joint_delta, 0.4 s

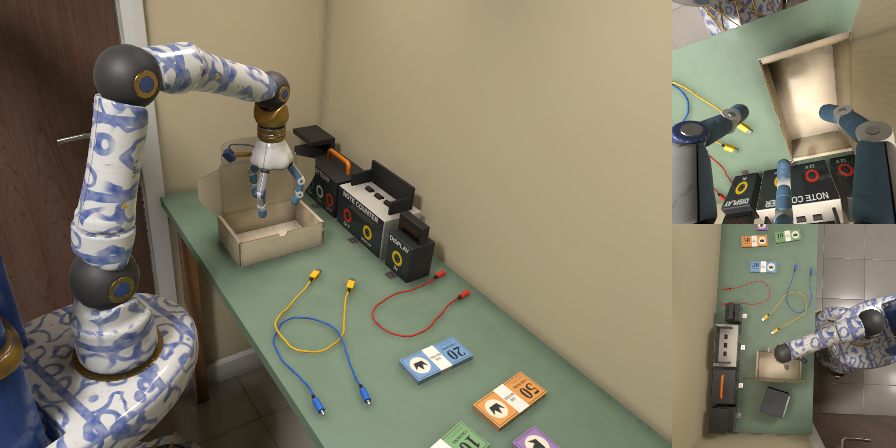R joints 2 10 2 102 -1 69 -23, 467 -9 149, -1 -1 -100, 92 38 -1, 89, tips 0 -53 147, 45 27 147, -46 26 147. Torso joints 402. Base. Camera -314 -730 745, 70 49 -52, 60 -80 6

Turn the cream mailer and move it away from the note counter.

R468572496477505448654501t500500500i500500500m500500500 B500500500
